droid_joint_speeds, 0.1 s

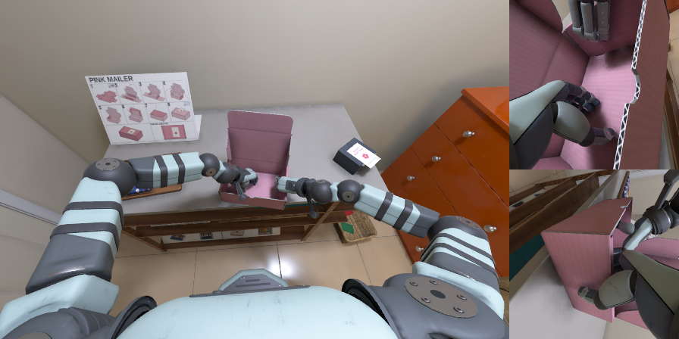R joints 41 57 112 115 24 27 -158, 476 -151 846, 55 -13 -82, 23 97 0, 13, tips 15 29 104, 18 54 105, 4 54 105, -10 57 102. L joints 81 20 70 88 32 16 -79, 498 -10 817, -4 4 -100, -64 76 5, 40, tips 12 -13 105, 18 -65 105, 3 -66 105, -11 -66 102. Torso joints 775. Base. Head -4 56. Camera 123 -7 1497, 56 -4 -83, -7 -100 0

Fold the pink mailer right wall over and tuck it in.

[0.00, 0.00, 0.00, 0.00, 0.00, 0.00, 0.00, 0.99, 0.001, 0.016, -0.010, 0.000, 0.000, 0.000, 0.000, -0.014, -0.004, 0.000, -0.014, 0.001, 0.00, 0.00, 0.00, 0.00, 0.00, 0.00, 0.00, 0.49, 0.000, 0.000, 0.000, 0.000, 0.000, 0.000, 0.000, 0.000, 0.000, 0.000, 0.000, 0.000, 0.000, 0.000, 0.000, 0.00, 0.00, 0.00]
